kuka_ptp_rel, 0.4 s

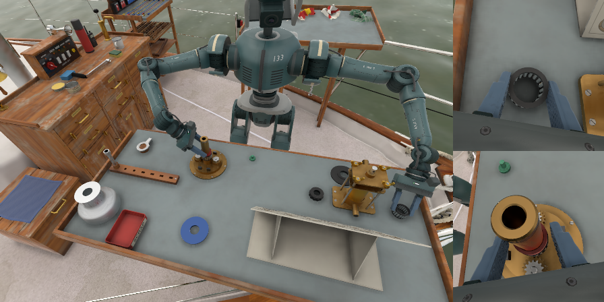R joints 92 60 -103 99 -49 62 -76, 439 -183 994, -12 66 -75, 99 17 0, 54. L joints 99 82 -127 72 -46 28 -48, 506 588 921, 65 -12 -75, -18 -98 0, 45. Torso joints 435. Base. Camera 1048 118 1724, -63 -21 -75, -26 96 -5

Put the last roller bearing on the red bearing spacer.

R: PTP_REL {A1 4.25, A2 7.16, A3 1.40, A4 -1.07, A5 -2.59, A6 5.08, A7 4.84}
R: GRIP(50.8)
L: PTP_REL {A1 7.56, A2 -1.54, A3 3.56, A4 -1.08, A5 -9.72, A6 9.97, A7 8.85}
L: GRIP(38.2)
